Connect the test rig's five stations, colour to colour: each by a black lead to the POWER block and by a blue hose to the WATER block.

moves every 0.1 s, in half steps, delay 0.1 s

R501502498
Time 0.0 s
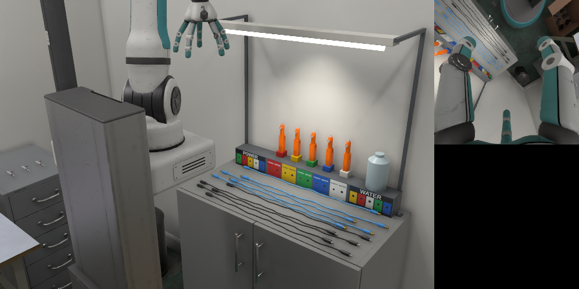C523 R483566617500600500430500572158t500410647i585472647m553573647r447573647l415472647e460487519

Rt500508503i496502502m498497502r503497502l504502502
Rt500537510i482508507m488484507r512485507l518508507
R500500497t500569507i461516510m475466510r526467510l538517510
Rt500591489i450520507m468457507r533458507l549522507
Rt500578476i455517502m470460502r531461502l544519502
Rt500545479m482475499r519476499
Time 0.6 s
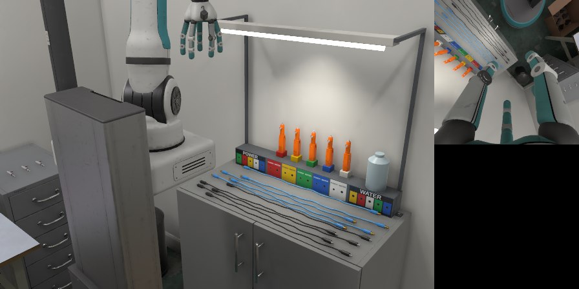C523 R483566617500600500430500572074t500476655i554485656m533545656r468546656l445486656e460487520

Ri494503500m496495500r504495500l506503500
Rt500506496i497501499m499498499r501498499l503501499
Rt500497502i494501492m497496492r502495492l507500492
Rt500488508i490500474m496494475r503492474l510498475
Rt500481512i497497459m500499458r499498458l504495459
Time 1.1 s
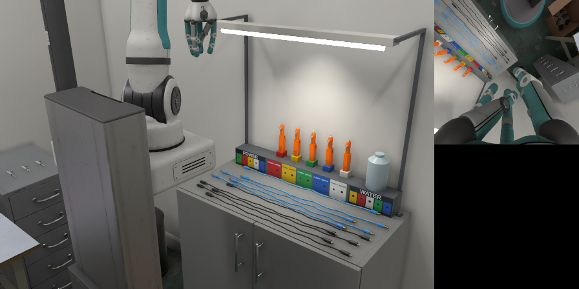C523 R483566617500600500430500571034t500522633i526496654m515522654r486523654l473497654e460487520

Rt500483510i504496464m503504464r496504462l496495464
Rt500487507i509496477m503506475l492496477
Rt500494503m502504493r497504494
Rm502502497r498502497l497498496
Rt500499500i499500500m501501498l500500499
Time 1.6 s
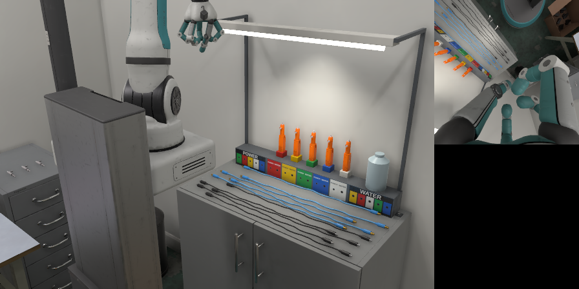C523 R483566617500600500430500572019t500502646i524493610m515521610r485521610l476493610e460487520

Rt500514485i490503503l510503503
Rt500521478l510503503
Rt500519476i490503503l510503503
Rt500513476i490503502l510503502
Rt500509477i489503501l511503501
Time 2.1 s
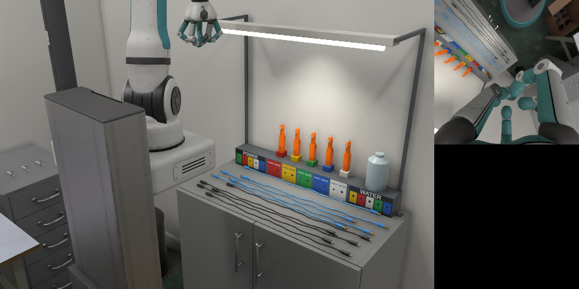C523 R483566617500600500430500572032t500519627i517495612m516522608r484522608l483495612e460487520

Rt500505480i489503501l511503501
Ri489503500l511503500
Ri489503500l511503500
Ri489503500l511503500
Ri489502500l510502500
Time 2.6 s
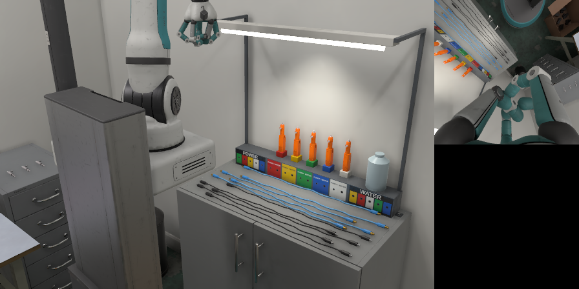C523 R483566617500600500430500572039t500528600i507499620m516522608r484522608l493499619e460487520

Ri491501501l509501501
Ri493500502l507501502
Ri495499503l506500503
Ri496499504l504500504
Ri498498504l502499504
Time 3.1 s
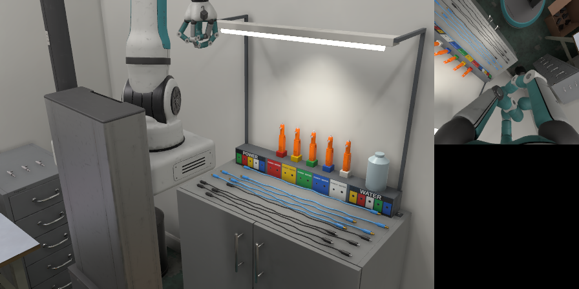C523 R483566617500600500430500572039t500528600i506500631m516522608r484522608l494500631e460487520

R501502496i499498505l501499505
Ri501498505l499499505
R503502497i502498505l498499505
Ri504498506l496498506
Ri505498506l495498506
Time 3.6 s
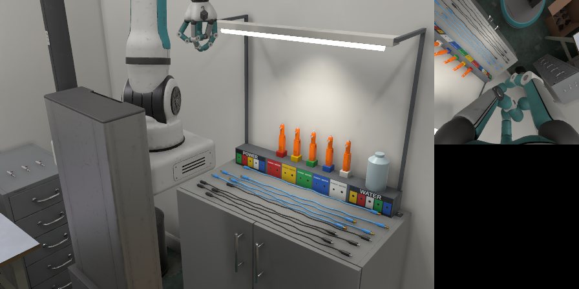C523 R483567617500600500430500571039t500528600i508498641m516522608r484522608l493498640e460487519

R500502497l495498505 B501500500
B508503500
B520507500
B530511500
B533512500
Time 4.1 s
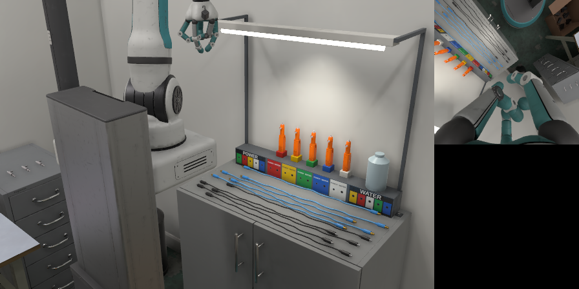C523 R484566620500600500430500572039t500528600i513496647m516522608r484522608l487496646e462487523

B529510501
B518506501
B506502500
hold
hold
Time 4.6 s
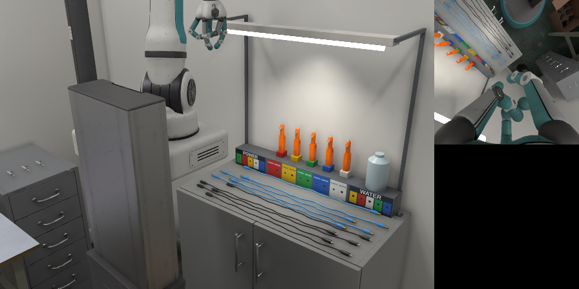C523 R491567633500600500430500571039t500528600i513496647m516522608r484522608l487496646e468487535

hold
hold
hold
hold
hold
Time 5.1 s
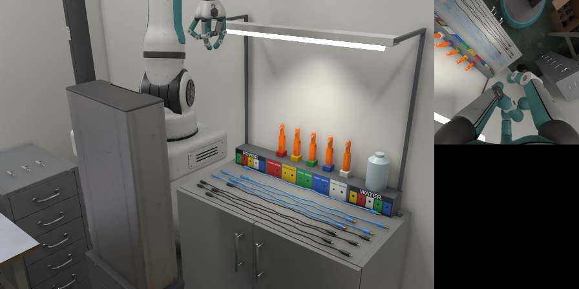C523 R490567633500600500430500571039t500528600i513496647m516522608r484522608l487496646e468487535

R501504498
R501510498e500508500
R500516497e500516500
R500522497e498522499
R500528497e500528500
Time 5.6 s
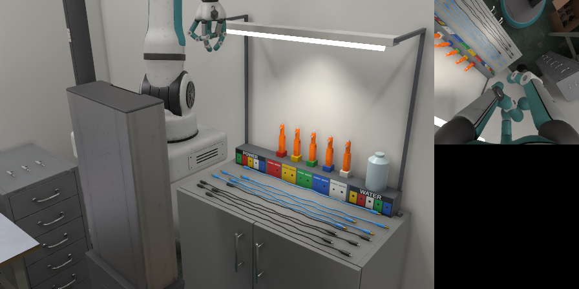C523 R490569633500600500430500571039t500528600i513496647m516522608r484522608l487496646e468489535

R501536498e500536500
R501540498e500540500
R501546498e500540500
R501552496e500540500
R500550497e500540500
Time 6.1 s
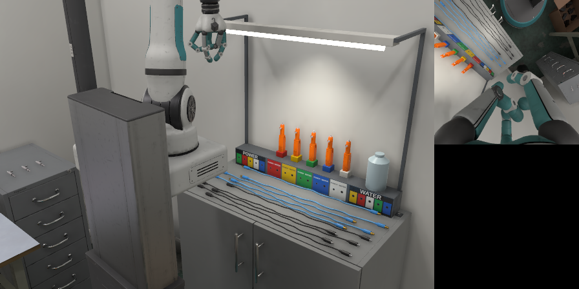C523 R490579633500600500430500571039t500528600i513496647m516522608r484522608l487496646e468499535

R501542498e500540500
R501538498e500540500
R501538498e500540500
R500540497e500540500
R500542497e500540500
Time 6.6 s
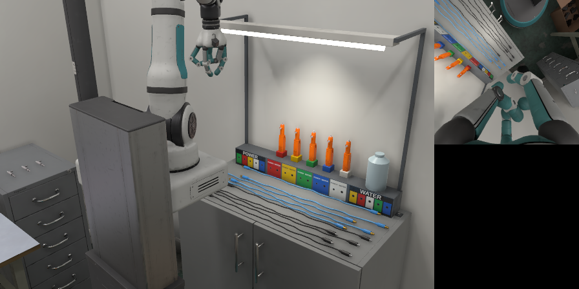C523 R491591633500600500430500571039t500528600i513496647m516522608r484522608l487496646e468510535

R501540498e500540500
R501542498e500540500
R501540498e500540500
R500542497e500540500
R500542497e500540500
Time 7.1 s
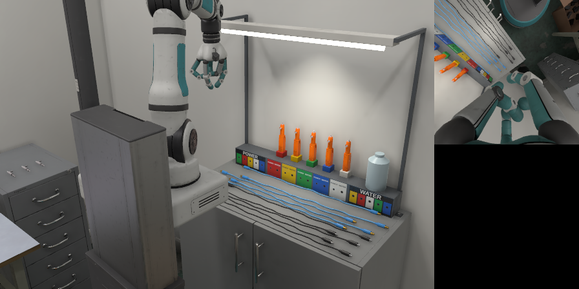C523 R491602633500600500430500571039t500528600i513496647m516522608r484522608l487496646e468521535

R501540498e500540500
R501538498e500540500
R501542498e500540500
R500542497e500540500
R500540497e500540500
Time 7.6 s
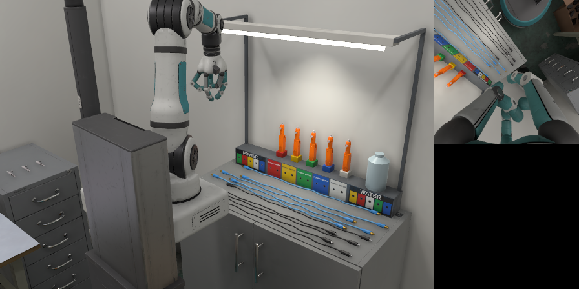C523 R491613633500600500430500571039t500528600i513496647m516522608r484522608l487496646e468532535

R501540498e500540500
R501542498e500540500
R501542498e500540500
R500542497e500540500
R500540497e500540500
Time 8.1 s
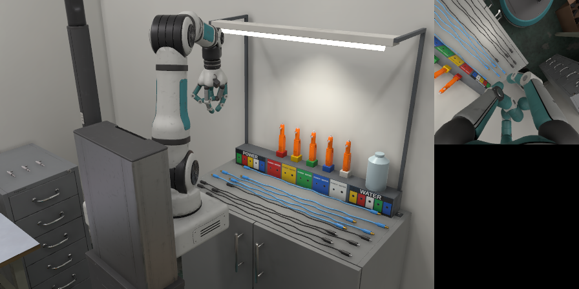C523 R491626633500600500430500571039t500528600i513496647m516522608r484522608l487496646e468546535

R501540498e500540500
R501542498e500540500
R501542498e500540500
R500540497e500540500
R500540497e500540500
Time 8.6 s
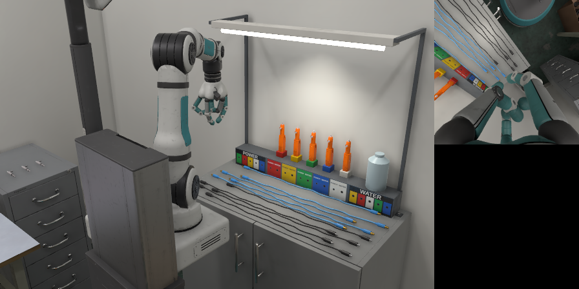C523 R491636633500600500430500571039t500528600i513496647m516522608r484522608l487496646e468555535

R501542498e500540500
R501540498e500540500
R501542498e500540500
R501540498e500540500
R500540497e500540500
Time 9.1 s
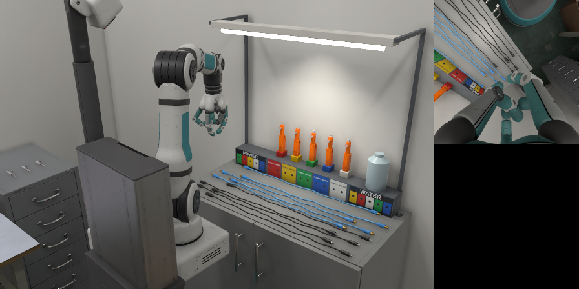C523 R491647633500600500430500571039t500528600i513496647m516522608r484522608l487496646e468566535

R500540497e500540500
R501536498e500540500
R501530498e498540499
R501522498e498530499
R498516499e500518500
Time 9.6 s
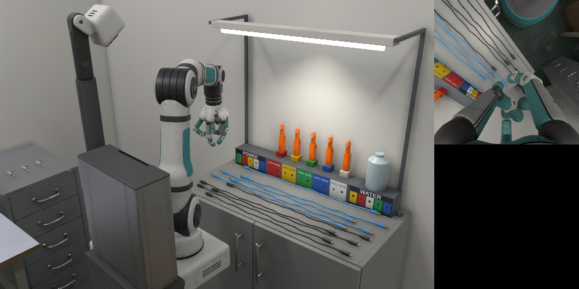C523 R491657632500600500430500571039t500528600i513496647m516522608r484522608l487496646e468577535

R500510497
hold
R501502498
hold
hold
R522508489503510503500
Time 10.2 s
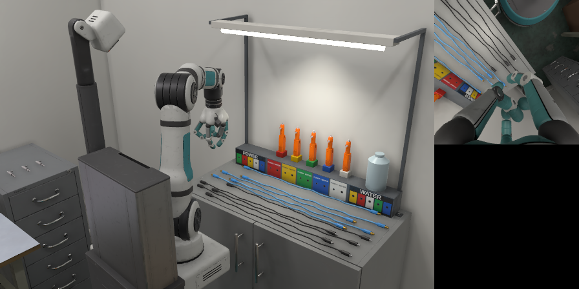C523 R491659632500600500430500571039t500528600i513496647m516522608r484522608l487496646e468579535

R546512481506520505500
R569514471509528508500
R586518464511536509500
R601522458514542508500
R610524453515546507500
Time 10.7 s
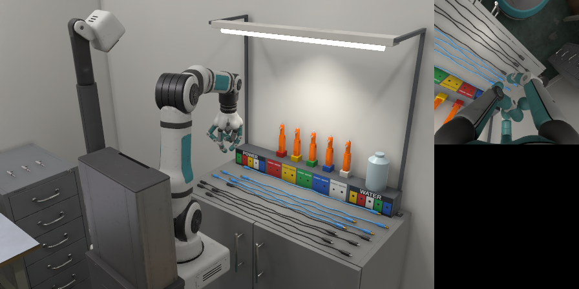C523 R505662627495600507447492584039t500528600i513496647m516522608r484522608l487496646e469579531

R613524450516550505500
R613526450517550504500
R613526450519548502500
R613526450518550499500
R611524451518550497500
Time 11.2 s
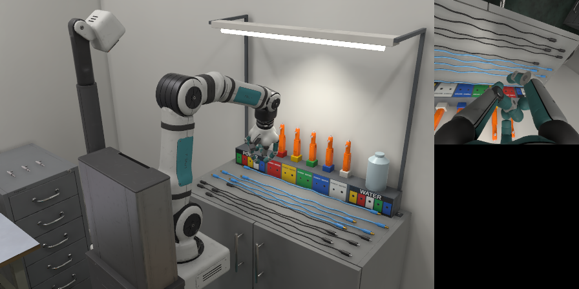C523 R536668614497597526491474596039t500528600i513496647m516522608r484522608l487496646e472579527

R610526453518550497500
R610526453517550495500
R611526451516548493500
R610526453518548491500
R607526453516550490500
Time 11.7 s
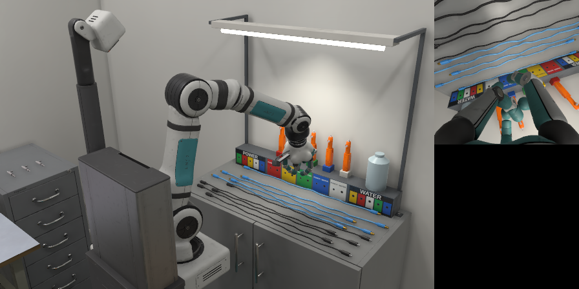C523 R567674601515591539534458584039t500528600i513496647m516522608r484522608l487496646e478579527

R606526455514550489500
R604526458513548487500
R589522464511542486500
R572518471510534488500
R555514480506526492500
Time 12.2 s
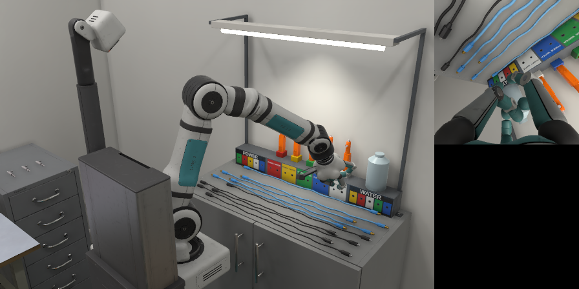C523 R597681588542582538561443555039t500528600i513496647m516522608r484522608l487496646e488582529

R538510487502518494500
R519506492501508496500
hold
hold
hold
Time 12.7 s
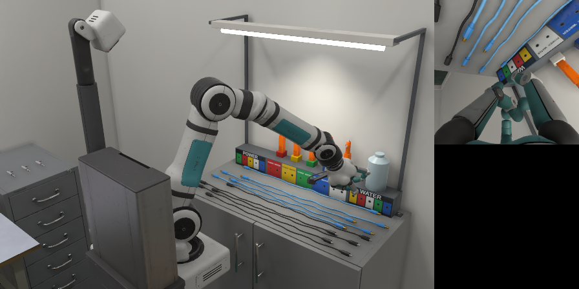C523 R606682584550579535565439544039t500528600i513496647m516522608r484522608l487496646e492583530

hold
hold
R497502500
hold
R497502500
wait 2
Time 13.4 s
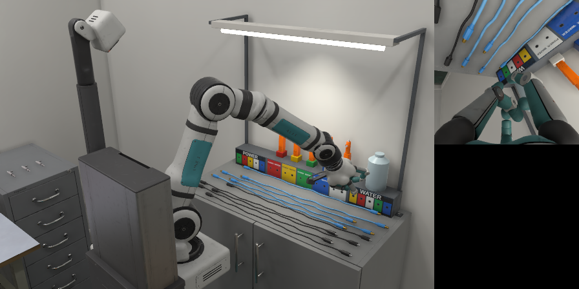C523 R606683585551579535565439545039t500528600i513496647m516522608r484522608l487496646e492583530

R505506497500510500500
R511510496499520502500
R511510496499524502500
R511508496499524502500
R511508496499522502500
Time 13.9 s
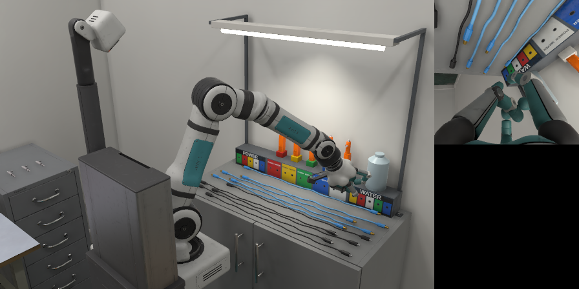C523 R608684584554580527572440535039t500528600i513496647m516522608r484522608l487496646e493584531

R511510496499524502500
R512512494500530503500
R518514494499536504500
R521516494499540504500
R523520493499548504500
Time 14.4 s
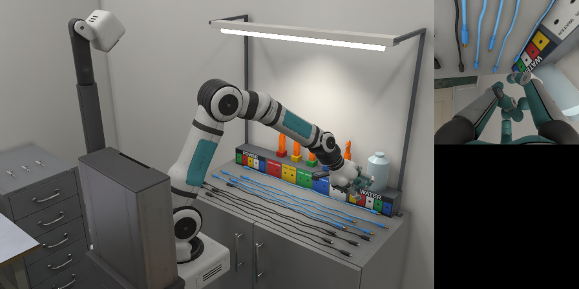C523 R613688582557582508581443511039t500528600i513496647m516522608r484522608l487496646e498587536

R527520489499554504500
R529520490501556506500
R529522490502556504500
R529524490502556504500
R528524491502552504500
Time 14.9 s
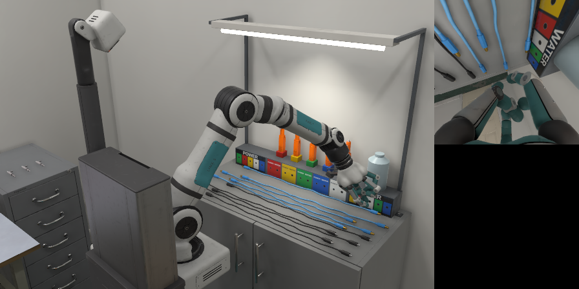C523 R620693579550585482580447472039t500528600i513496647m516522608r484522608l487496646e508593544

R527528496502546504500
R525530497502538504500
R520530501502528501500
R514524501502518501500
R507514501500508500500
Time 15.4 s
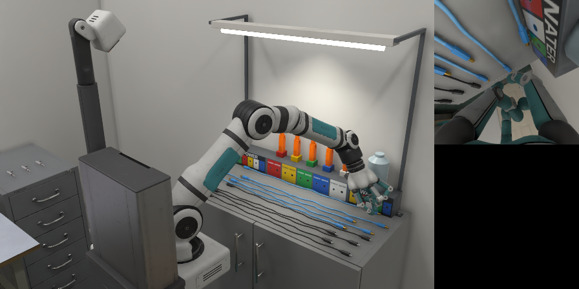C523 R626701578537587467565450443039t500528600i513496647m516522608r484522608l487496646e522608552

hold
hold
hold
hold
R504522498500498500500
R509544495500496500500
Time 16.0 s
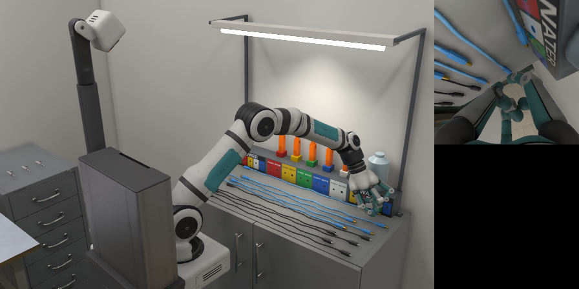C523 R627702578537586466565450443039t500528600i513496647m516522608r484522608l487496646e523609552

R509548495
R505540497501498498500
R503532500
R498524499
R498518499i502499501
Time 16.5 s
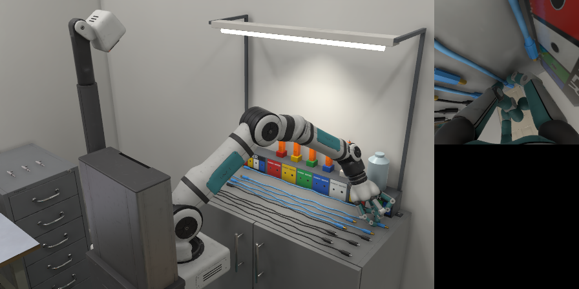C523 R629712577538586467565450444039t500528600i512497646m516522608r484522608l487497646e526612553

Ri503496503l499495502
R499514494500500503500i505492504l498491504
R499514494i507489505l497487505
Ri509486506l496484505
Ri510485506l493482505
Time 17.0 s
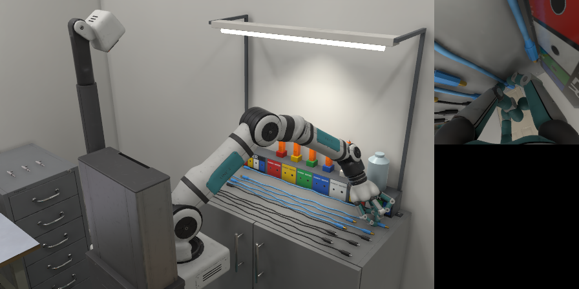C523 R629712577538587468566450444039t500528600i512497646m516522608r484522608l488498646e526613553

hold
Ri485506492l513505491
Ri480508485l518507487
Ri481507486
Ri486500491l513500492
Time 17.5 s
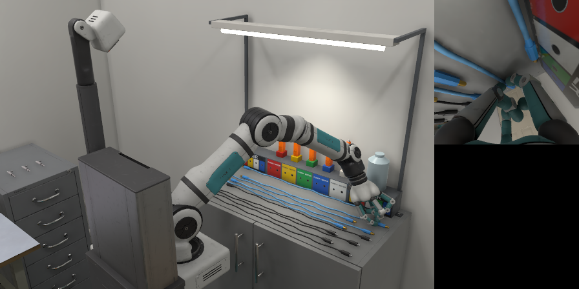C523 R629712577538587468566450444039t500528600i509500644m516522608r484522608l491500644e526613553

R500508497500500500500i487497493l512497494
hold
Ri488497493l511497494
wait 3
Ri485501490l515501490
Ri478502483l522502483
hold
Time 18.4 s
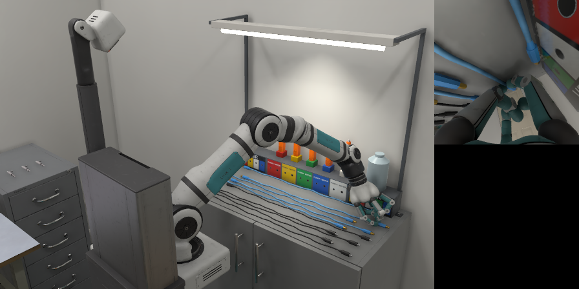C523 R629713577538587468566450444039t500528600i509502643m516522608r484522608l492502643e526613553

Rl521501484
Ri479500485l521500485
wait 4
R498484496
R498464493500496500500
R495458491500480500500
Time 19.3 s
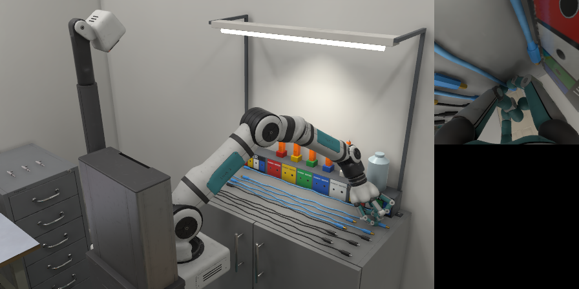C523 R629712577538587467566450444039t500528600i508502642m516522608r484522608l492502642e526612553

R490466490500466500500
R489474486500458500500
R487480484500456500500
R489486488502454501500
R492492491502454501500
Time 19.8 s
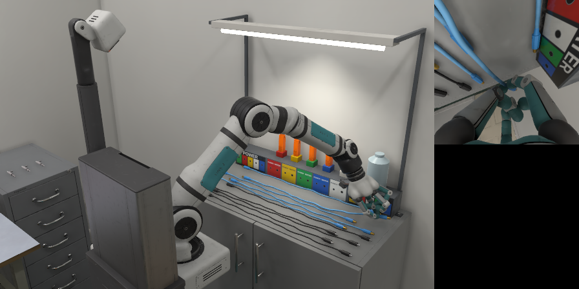C523 R626703575547587483581450471039t500528600i508502642m516522608r484522608l492502642e516599544

R496496492500454500500
R498500493500454500500
R497500495500454500500
R497502495500456500500
R497502495500458500500
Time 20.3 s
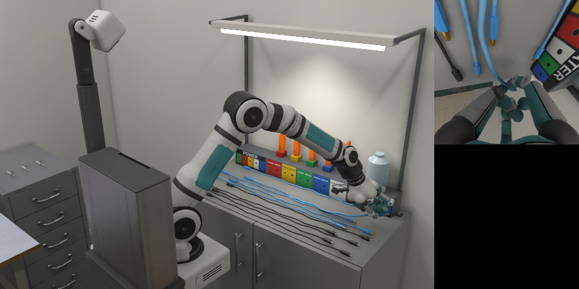C523 R626702574550587502587450505039t500528600i508502642m516522608r484522608l492502642e514596539

R498502496500458500500
R498502496500458500500
R497502495502458501500
R497502497502458501500
R500502500500456500500
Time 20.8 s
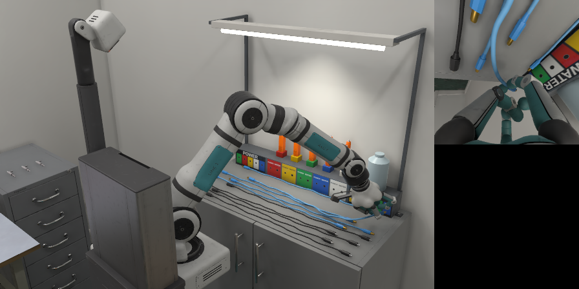C523 R625702573545587522578450538039t500528600i508502642m516522608r484522608l492502642e514595534

R506506505500458500500
R518512519501464498500
R526518529500472500500
R527516530500482500500
R520512524500490500500
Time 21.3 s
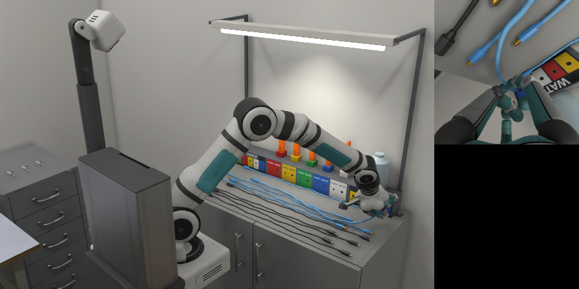C523 R628704577534587536560450562039t500528600i508502642m516522608r484522608l492502642e521600533

R508506512
R502502501
hold
R498500499501500498500
R498500499
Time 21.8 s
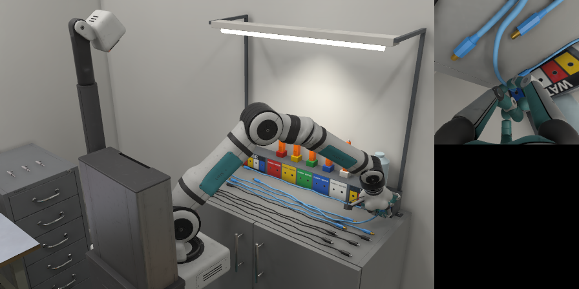C523 R631706580533587537558451565039t500528600i508502642m516522608r484522608l492502642e524603534

hold
R501500498
R506500499496500502500
R510498500495500503500
R510498503497500503500
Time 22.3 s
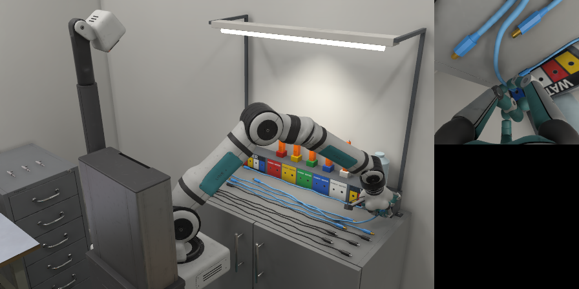C523 R632706580532587537558451565039t500528600i508502642m516522608r484522608l492502642e525603535

R507500503499500502500
R505500504
R505500504
R503500505
R502500507
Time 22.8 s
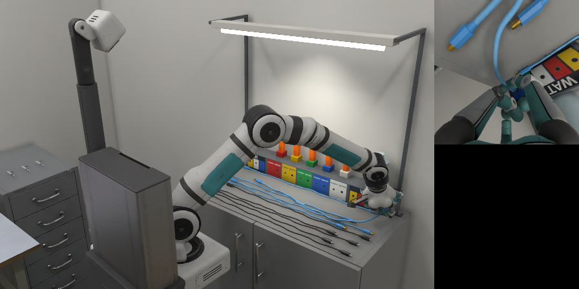C523 R634705581531588535558453566039t500528600i508502642m516522608r484522608l492502642e526605535

R504498508
R504498508
hold
hold
hold
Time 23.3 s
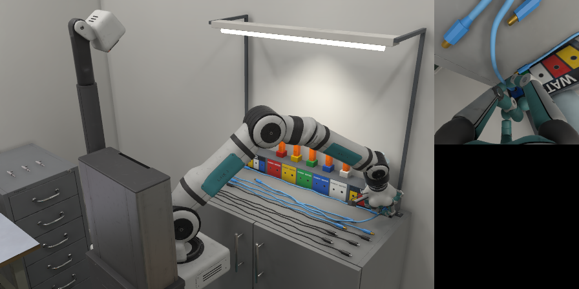C523 R635705582531588535559453566039t500528600i508499643m516522608r484522608l492498643e527606536

R497502497
R493504492
R490504487
R489502486
R493500489
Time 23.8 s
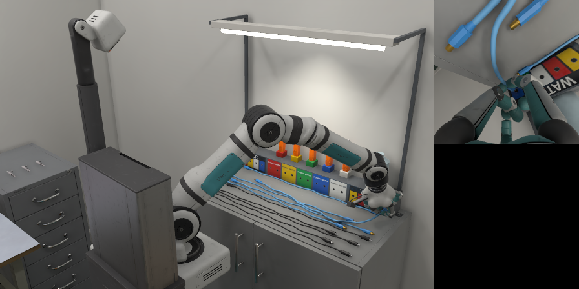C523 R633705581531588535558453566039t500528600i508501642m516522608r484522608l492500643e526605535

hold
hold
hold
R499498507
R500496513
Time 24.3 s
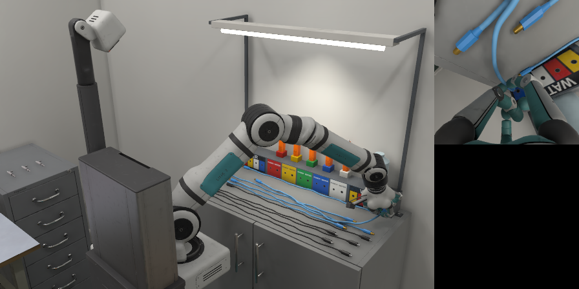C523 R633705580531588535558453566039t500528600i508501642m516522608r484522608l492500643e525604535

R501498511
R504500508
R505500507
R503500505
R503500505
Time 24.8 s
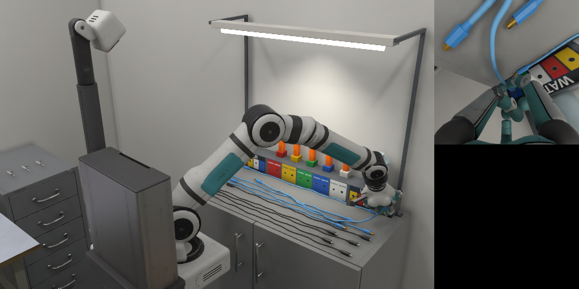C523 R634705583531588535559453566039t500528600i508501642m516522608r484522608l492500643e526605536

R505498504
R503498503
hold
hold
R505500507505500497500
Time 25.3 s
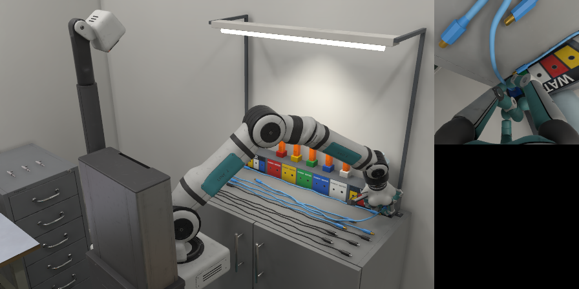C523 R634704583531588535559453566039t500528600i508500642m516522608r484522608l492499643e526606536

R508498509509500492500
R511496509510500490500
R511496512510500490500
R513496513510500490500
R513496513510500490500
